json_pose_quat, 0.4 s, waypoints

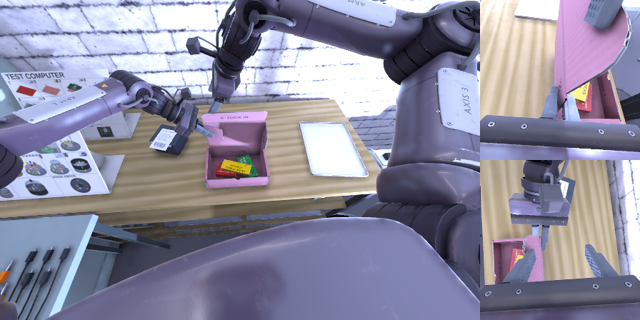R 569 -75 295, 34 35 -87, 93 -24 26, 78. L 552 -48 170, -23 -71 -67, -95 31 0, 7. Base. Head -18 56. Camera 123 -23 609, 53 -17 -83, -31 -95 0
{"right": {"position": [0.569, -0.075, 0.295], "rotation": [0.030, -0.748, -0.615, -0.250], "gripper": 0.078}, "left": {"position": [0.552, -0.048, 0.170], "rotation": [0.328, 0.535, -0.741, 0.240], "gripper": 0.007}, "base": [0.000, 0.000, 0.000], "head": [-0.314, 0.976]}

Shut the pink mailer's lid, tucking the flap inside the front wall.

{"right": {"position": [0.548, -0.070, 0.260], "rotation": [0.032, -0.748, -0.616, -0.246], "gripper": 0.080}, "left": {"position": [0.554, -0.049, 0.171], "rotation": [0.330, 0.541, -0.735, 0.240], "gripper": 0.000}, "head": [-0.305, 0.978]}
